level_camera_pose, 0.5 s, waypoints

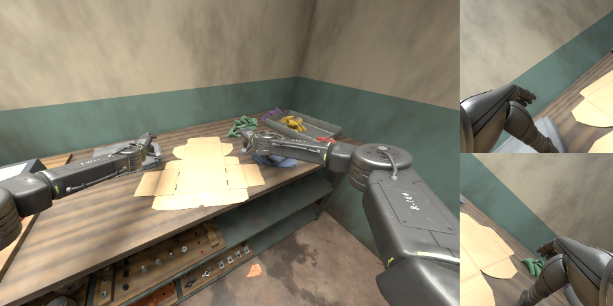R 52 391 624, -23 82 52, -32 -57 76, 81, tips 13 -10 103, 18 89 104, 3 90 105, -11 90 102, -24 88 86. L -341 391 578, -4 79 61, 21 60 -77, 81, tips 13 10 103, 18 -89 104, 3 -90 105, -11 -90 102, -24 -88 86. Base. Head -13 36. Camera 1293, 0 59 81, 100 0 0
R513598406477582552468443576081t500500500i500500500m500500500r500500500l500500500 L415598395496579561521560423081t500500500i500500500m500500500r500500500l500500500 B500500500 E500500

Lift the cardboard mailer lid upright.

R512611410486589543463455581081 L414610398
